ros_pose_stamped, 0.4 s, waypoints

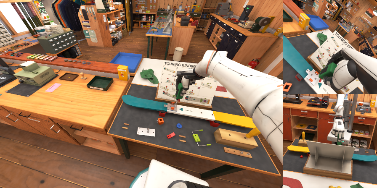R 562 120 251, -2 -3 -100, 94 34 -2, 35, tips 22 39 177, 34 95 178, 10 96 178, -15 61 79, -31 60 72. Base. Camera 17 186 699, 66 25 -70, 36 -93 0
pose: {position: {x: 0.5616, y: 0.1197, z: 0.2507}, orientation: {x: 0.573, y: 0.819, z: -0.016, w: 0.001}}
gripper: {position: 0.0355}
thumb: {thumb_x: 0.0224, thumb_y: 0.0386, thumb_z: 0.1765}
index: {index_x: 0.0338, index_y: 0.0948, index_z: 0.1780}
middle: {middle_x: 0.0098, middle_y: 0.0960, middle_z: 0.1779}
ring: {ring_x: -0.0146, ring_y: 0.0613, ring_z: 0.0793}
little: {little_x: -0.0314, little_y: 0.0598, little_z: 0.0721}
base: {forward: 0.0000, left: 0.0000, turn_left: 0.000}

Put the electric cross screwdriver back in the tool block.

pose: {position: {x: 0.5624, y: 0.1196, z: 0.2556}, orientation: {x: 0.508, y: 0.861, z: -0.011, w: 0.002}}
gripper: {position: 0.0205}
thumb: {thumb_x: 0.0400, thumb_y: 0.0808, thumb_z: 0.1603}
index: {index_x: 0.0308, index_y: 0.0746, index_z: 0.1717}
middle: {middle_x: 0.0080, middle_y: 0.0737, middle_z: 0.1690}
ring: {ring_x: -0.0150, ring_y: 0.0618, ring_z: 0.0789}
little: {little_x: -0.0307, little_y: 0.0597, little_z: 0.0722}
